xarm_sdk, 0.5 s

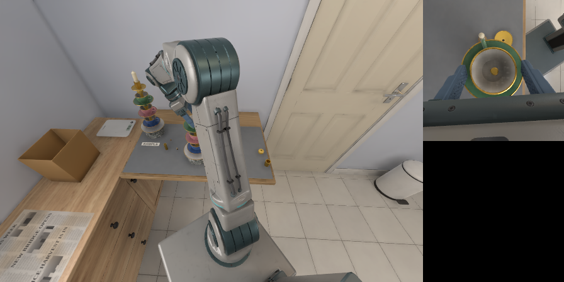R 493 -99 1113, -29 -40 -87, -87 48 7, 80. Base. Head -31 48. Camera -9 109 1553, 58 -35 -74, -52 -86 0
arm.set_servo_cartesian([492.5, -99.1, 1113.3, 175.2, -29.2, -116.7])
arm.set_gripper_position(616)
base.move(0.0, 0.0, 0.0)
head.move(-31.0, 47.6)

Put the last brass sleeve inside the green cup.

arm.set_servo_cartesian([531.5, -53.5, 1114.1, 175.9, -29.1, -115.5])
arm.set_gripper_position(306)
head.move(-30.9, 47.6)
